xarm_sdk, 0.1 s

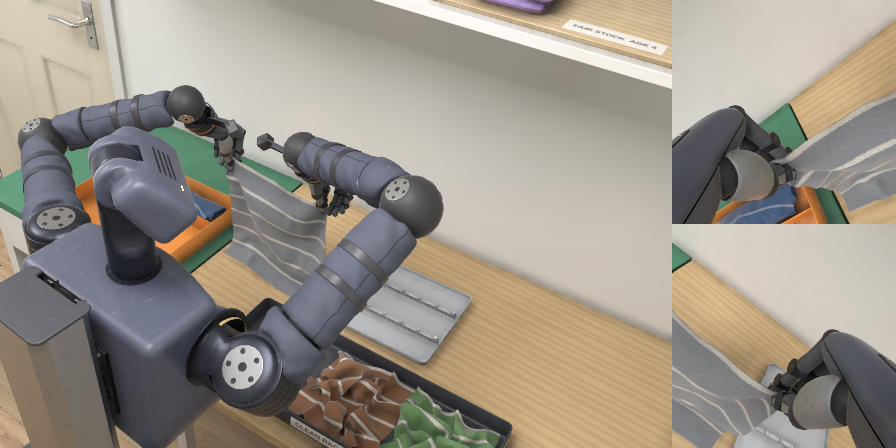R 540 21 251, -1 0 -100, 100 7 -1, 0, tips 15 45 123, 22 53 126, 2 47 124, -12 47 121, -28 49 109. L 525 270 251, 0 0 -100, -100 -6 0, 0, tips 16 -48 124, 22 -56 127, 4 -48 124, -12 -47 122, -28 -49 109. Camera -437 -707 1183, 64 45 -62, 61 -79 5
right.set_servo_cartesian([540.3, 20.7, 251.4, -179.6, -0.1, 94.0])
right.set_gripper_position(0)
right.move_thumb(14.9, 45.0, 123.3)
right.move_index(22.3, 52.5, 126.4)
right.move_middle(2.3, 47.1, 124.3)
right.move_ring(-12.2, 47.1, 121.3)
right.move_little(-27.6, 48.7, 109.3)
left.set_servo_cartesian([524.8, 269.6, 251.4, -180.0, -0.1, -86.4])
left.set_gripper_position(0)
left.move_thumb(15.5, -47.7, 123.7)
left.move_index(22.3, -55.7, 127.1)
left.move_middle(4.2, -47.6, 124.1)
left.move_ring(-12.2, -46.8, 121.9)
left.move_little(-28.1, -48.9, 109.1)

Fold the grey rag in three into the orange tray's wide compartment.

right.set_servo_cartesian([556.5, 21.7, 235.2, -180.1, -0.1, 94.0])
right.move_thumb(19.4, 73.8, 107.6)
right.move_index(19.3, 30.8, 116.1)
right.move_middle(4.8, 40.5, 120.4)
right.move_ring(-12.2, 47.5, 121.4)
right.move_little(-27.5, 48.7, 109.3)
left.set_servo_cartesian([541.1, 270.6, 236.2, -179.5, -0.1, -85.9])
left.set_gripper_position(3)
left.move_thumb(19.0, -76.4, 108.1)
left.move_index(19.0, -31.1, 116.2)
left.move_middle(4.8, -41.0, 120.4)
left.move_ring(-12.2, -46.7, 121.9)
left.move_little(-28.0, -48.9, 109.1)
